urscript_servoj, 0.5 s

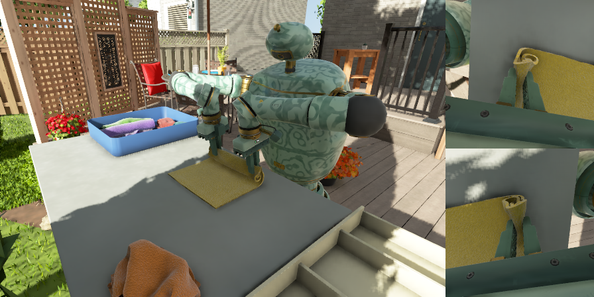R joints 117 28 -94 112 -107 107 135, 443 -77 850, -17 0 -99, -98 -9 17, 11. L joints 121 33 -99 117 141 -104 26, 436 109 851, -18 1 -98, 98 3 -18, 11. Torso joints 151. Base. Camera 975 620 1232, -58 -72 -39, -78 62 1
servoj([2.0405, 0.4803, -1.6407, 1.9611, -1.8737, 1.8634, 2.3499]) # right
rq_move(229) # right
servoj([2.1149, 0.5781, -1.7205, 2.0351, 2.4645, -1.8075, 0.4466]) # left
rq_move(229) # left
set_torso([0.151])
set_base([0.000, 0.000, 0.0000])

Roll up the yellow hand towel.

servoj([2.0027, 0.4254, -1.6755, 1.7248, -1.7011, 1.9960, 2.1026]) # right
rq_move(239) # right
servoj([2.0789, 0.5222, -1.7659, 1.8030, 2.7729, -1.9374, 0.3184]) # left
rq_move(240) # left
set_base([0.000, 0.000, -0.0001])
